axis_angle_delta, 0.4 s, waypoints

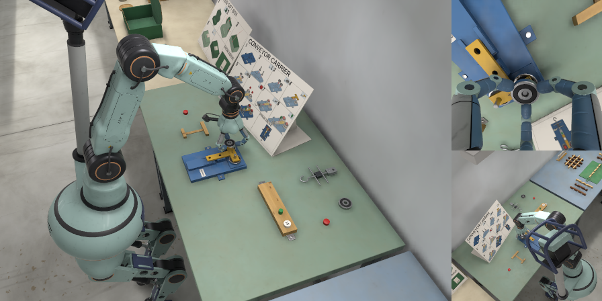R 409 36 47, -1 0 -100, 86 50 0, 39, tips 0 -30 133, 22 13 132, -23 12 132. Base. Camera 45 -961 1105, 23 66 -72, 94 -33 0

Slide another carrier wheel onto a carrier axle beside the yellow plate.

position: 0.0 0.0 -1.0; gripper: 2.4; thumb: 0.0 0.9 -0.4; index: -1.2 -0.7 -0.7; middle: 1.2 -0.7 -0.7
